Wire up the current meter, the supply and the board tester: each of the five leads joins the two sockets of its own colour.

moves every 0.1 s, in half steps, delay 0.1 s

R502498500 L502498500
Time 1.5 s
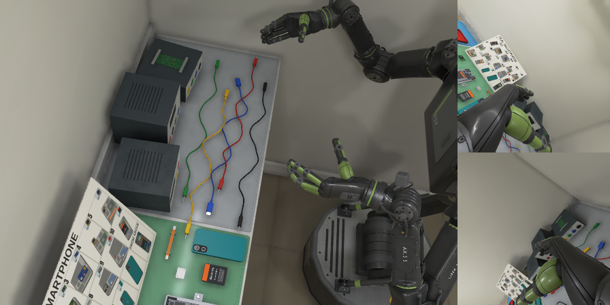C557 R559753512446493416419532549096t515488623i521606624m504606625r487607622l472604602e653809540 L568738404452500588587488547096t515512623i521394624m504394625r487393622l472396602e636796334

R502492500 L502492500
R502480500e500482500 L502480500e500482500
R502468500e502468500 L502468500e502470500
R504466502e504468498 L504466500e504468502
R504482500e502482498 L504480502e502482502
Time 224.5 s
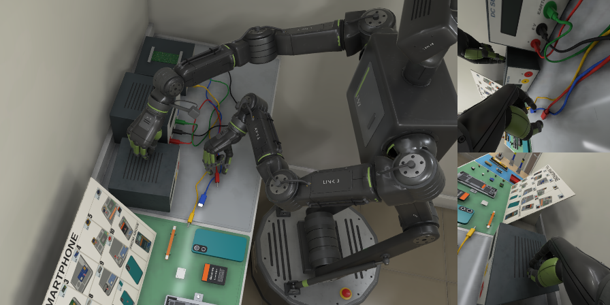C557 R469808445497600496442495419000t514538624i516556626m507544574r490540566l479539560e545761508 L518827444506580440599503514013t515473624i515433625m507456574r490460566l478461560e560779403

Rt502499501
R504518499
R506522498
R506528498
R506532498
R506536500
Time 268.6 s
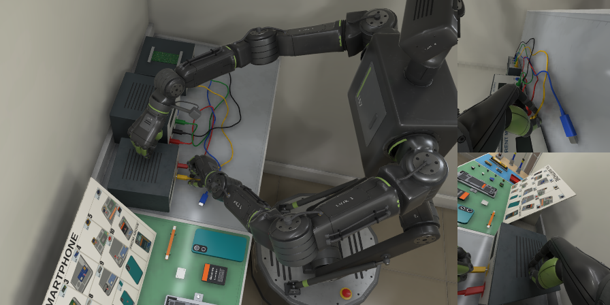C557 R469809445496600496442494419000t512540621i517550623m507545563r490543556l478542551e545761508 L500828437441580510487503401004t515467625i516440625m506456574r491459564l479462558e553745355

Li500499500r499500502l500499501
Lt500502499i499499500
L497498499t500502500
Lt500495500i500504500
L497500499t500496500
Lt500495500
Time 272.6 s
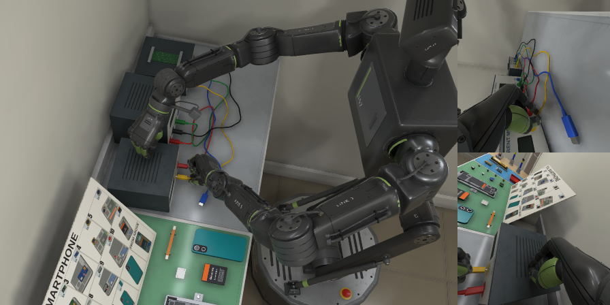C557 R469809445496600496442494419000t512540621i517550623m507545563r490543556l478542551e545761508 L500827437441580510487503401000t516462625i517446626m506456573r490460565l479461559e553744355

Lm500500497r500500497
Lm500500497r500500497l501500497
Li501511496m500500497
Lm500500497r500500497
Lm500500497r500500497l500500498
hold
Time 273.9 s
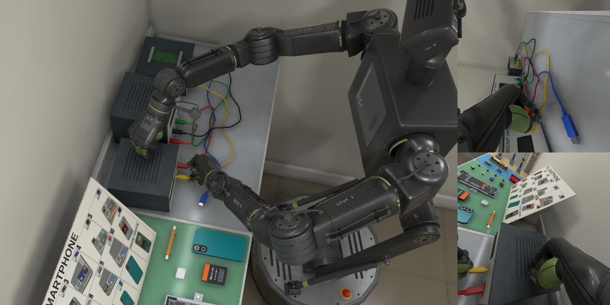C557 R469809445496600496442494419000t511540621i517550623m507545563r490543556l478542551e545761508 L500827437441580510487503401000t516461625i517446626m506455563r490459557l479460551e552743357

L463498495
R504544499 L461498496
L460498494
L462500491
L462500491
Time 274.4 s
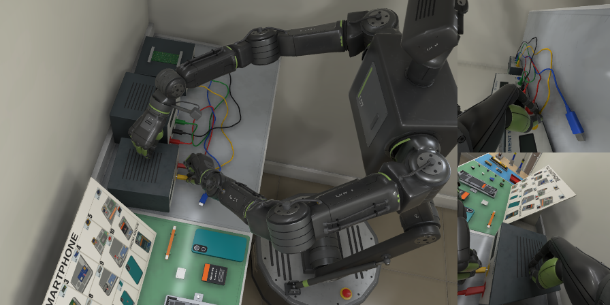C557 R469809445495600496442494419000t511541621i517550623m507545563r490543556l478542551e545762508 L497826438442581511486504401000t520462625i518447626m506455562r490458556l478459551e550739361

R504546499
hold
hold
L457500491
L451500490
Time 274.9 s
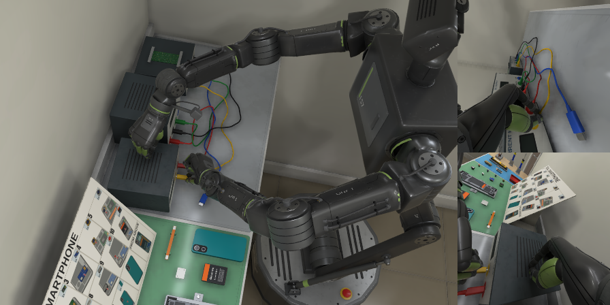C557 R469809445495600496442494419000t511541621i517550623m507545563r490543556l478542551e545762508 L497826438443581511486504401000t520462625i518447626m506455562r490458556l478459551e550738362

hold
hold
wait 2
L463504491
L468504491
L472504492
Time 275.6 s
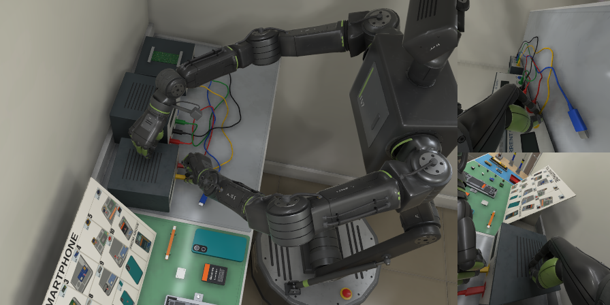C557 R469809445495600495442494419000t511541621i517550623m507545563r490543556l478542551e545762508 L496826438442581511486504401000t520462625i518447626m506455562r490458556l478459551e550738362

L476504491
L481504492
L483504493
L487504494
L490504495
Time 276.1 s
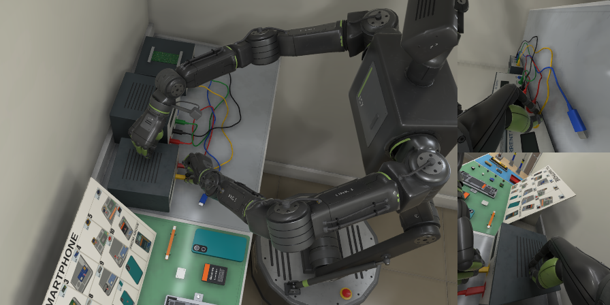C557 R469809445496600495442494419000t511540621i517550623m507545563r490543556l478542551e545762508 L496826437441580511486503401000t519462625i517447626m506455562r490458556l478459551e551740360

L494504495
L497504497
L501504496t498492497i501509497m500500501l500500501
L501504497
Lt499492497m500501502r500500502l501500502
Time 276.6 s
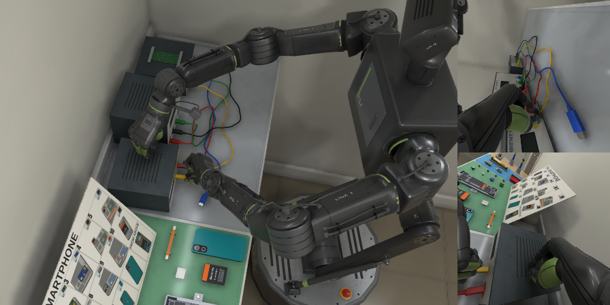C557 R469809445496600496442494419000t511540621i517550623m507545563r490543556l478542551e545761508 L497826437441580510487503401000t516460624i517446626m506455563r490458556l478459551e552742358

hold
hold
R504524499 Lt500495498i501507497m500500502r500500501
R504500499501502496500 L499502498t500501499i500500499m500500505r500502503l500500502
R502460499 L504498499500494500500t500508500i499492499r500500504l501502505
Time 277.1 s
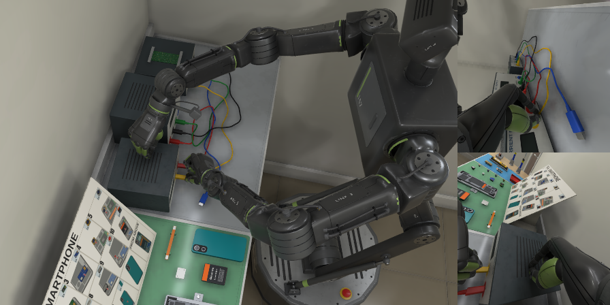C557 R469809445497600496442495419000t511540622i517550623m507545563r490543556l478542551e545761508 L497826437441580510487503401000t515460624i516446626m506456565r490458558l479459553e552742357

R503420501498502501500 L510492499500484500500t500511501i499490500m500500507r500502506l500501503
R504408518499504503500 L516482499500476500500t499512501i499490500l500501502
R503428535500504500500 L521474500498470501500t499507500m500501504r500502503l500500502e535568470
R501460531 L515480500498478501500t500507500i500493500m500500502r500500502
Lt500504500i500496500
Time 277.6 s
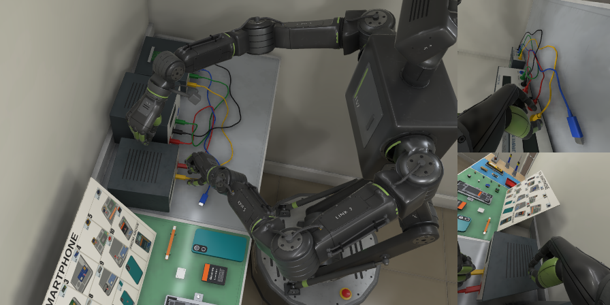C557 R469792449497600496439495421000t513540622i517550623m507545563r490543556l478542551e544754515 L500823436441580499506503400011t515472624i515435625m507456574r490460565l478460557e559755350

Ll500500501
Ri500498500
Rt502499501i499502501m500499501r500500501l500500501
Ri500501501m500499503r500499502l501499502
Rt502497502i499505502m500498507r500498506l501498505 Ll501501501
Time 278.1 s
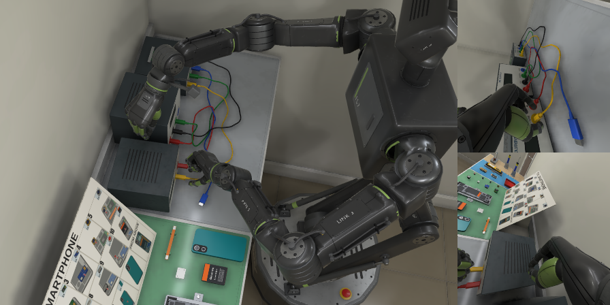C557 R468792450498600496440495420000t513539623i517552624m507545563r490543556l478542551e544754515 L500823436441580498507502400016t515475624i515431625m507456574r490460566l478460559e559755350

R502496512t501499501i499504501m499499510r500498509l501498508 L504496501500496500500
R501492548500502500500 L513490500500484500500
R498488580499504503500 L519484500498472501500
R499486595499506503500i500501500m500500502 L521478500499466503500
R497486595501506502500 L519480500499464503500
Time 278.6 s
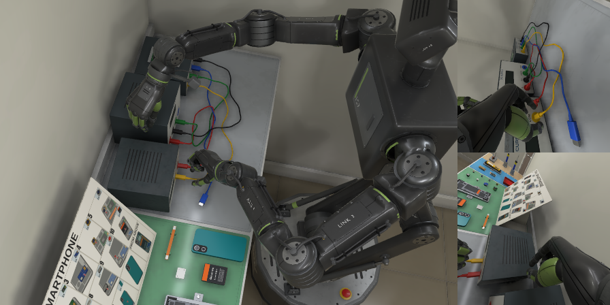C557 R468790462497600496438495422000t515537624i516556625m506543573r490541566l479539559e547755524 L502820436441580489522502402017t515476624i515431625m507456574r490460566l479461560e562762349

R493490597500504500500 L517490495500464500500
R492494593500504500500 L516496491500466500500
R493504582 L515498487501466502500
R494514567 L515498487499464503500
R497520545 L515500489498464501500
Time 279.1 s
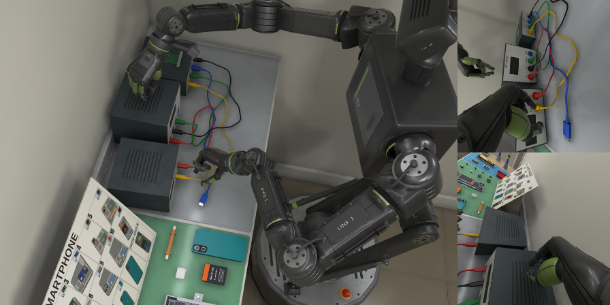C557 R466790486496600496435494424000t515537624i516556626m506543574r490541566l479539559e551755534 L507818433448580470553503415017t515476624i515431625m507456574r490460566l479461560e564770354

R499518523 L515500489500466500500
R501508508500502500500 L513506488500466500500e496518528
R502500499 L510510491500466500500
L508516493497466499500
L505522496497466499500
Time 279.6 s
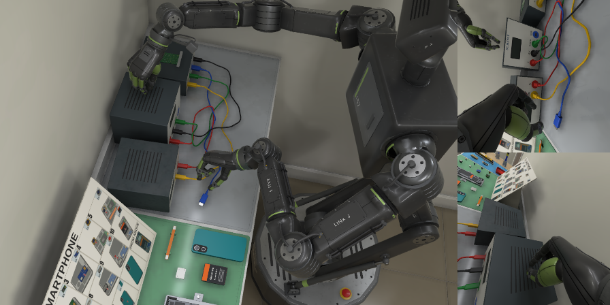C557 R465793491496600496435494424000t515537624i516556626m506543574r490541566l479539559e552756535 L510820430460580455577503437017t515476624i515431625m507456574r490460566l479461560e564776362

L503526497500464500500
L503526497500466500500
L503520497500474500500
L502514499498484501500
L502506499499492503500
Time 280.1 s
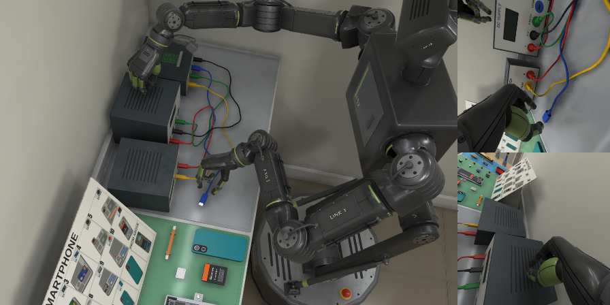C557 R465793492496600496435494424000t515537624i516556626m506543574r490541566l479539559e552756535 L511827429475580445592502461017t515476624i515431625m507456574r490460566l479461560e564782372

hold
hold
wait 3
L503496497
L505496496
hold
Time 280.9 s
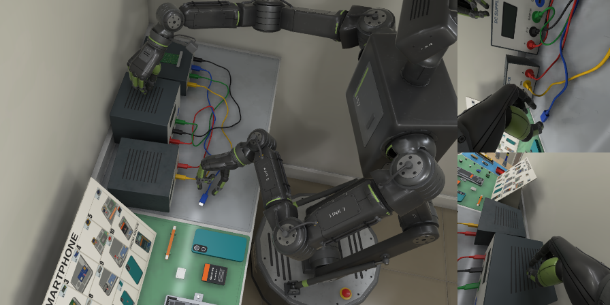C557 R465793491496600496435494424000t515537624i516556626m506543574r490541566l479539559e551756535 L511827429475579444593503463017t515476624i515431625m507456574r490460566l479461560e564783372

hold
L502498499
hold
R504502499
R504508499
R501510497
R501510497
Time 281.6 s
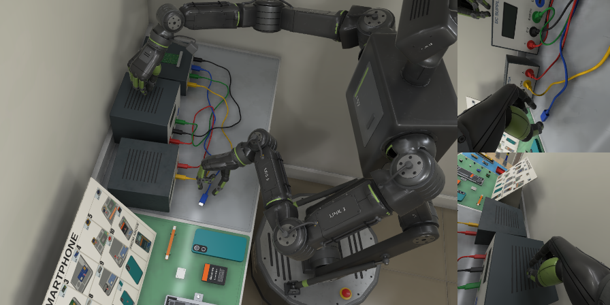C557 R465794492496600496435494424000t515537624i516556626m506543574r490541566l479539559e552757535 L512827429475579444593503463017t515476624i515431625m507456574r490460566l479461560e564783372

R501510497
R501512497
R503512497
R503514497
R503518497 L501498497
